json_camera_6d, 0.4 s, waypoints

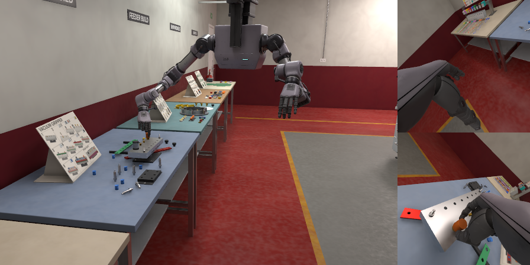R -314 8 2023, -2 97 24, 26 24 -94, 13, tips 15 27 124, 22 66 125, 5 43 74, -11 40 66, -27 38 60. L 394 -88 1524, -1 97 24, 41 -22 89, 96, tips 15 12 123, 26 -105 124, 5 -106 125, -16 -106 122, -40 -102 103. Base. Camera 615, 1 -97 -24
{"right": {"position": [-0.314, 0.008, 2.023], "rotation": [0.966, -0.041, 0.256, 0.258, 0.241, -0.936], "gripper": 0.013, "thumb": [0.015, 0.027, 0.124], "index": [0.022, 0.066, 0.125], "middle": [0.005, 0.043, 0.074], "ring": [-0.011, 0.040, 0.066], "little": [-0.027, 0.038, 0.060]}, "left": {"position": [0.394, -0.088, 1.524], "rotation": [-0.912, -0.107, 0.396, 0.410, -0.217, 0.886], "gripper": 0.096, "thumb": [0.015, 0.012, 0.123], "index": [0.026, -0.105, 0.124], "middle": [0.005, -0.106, 0.125], "ring": [-0.016, -0.106, 0.122], "little": [-0.040, -0.102, 0.103]}, "base": [0.000, 0.000, 0.000]}

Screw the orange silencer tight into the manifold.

{"right": {"position": [-0.312, 0.007, 2.021], "rotation": [0.899, -0.100, 0.426, 0.437, 0.215, -0.873], "gripper": 0.000, "thumb": [0.017, 0.050, 0.117], "index": [0.020, 0.044, 0.117], "middle": [0.005, 0.043, 0.071], "ring": [-0.011, 0.040, 0.063], "little": [-0.027, 0.038, 0.057]}, "left": {"position": [0.394, -0.088, 1.524], "rotation": [-0.912, -0.107, 0.396, 0.410, -0.217, 0.886], "gripper": 0.096, "thumb": [0.015, 0.012, 0.123], "index": [0.026, -0.105, 0.124], "middle": [0.005, -0.106, 0.125], "ring": [-0.016, -0.106, 0.122], "little": [-0.040, -0.102, 0.103]}, "base": [0.000, 0.000, 0.000]}
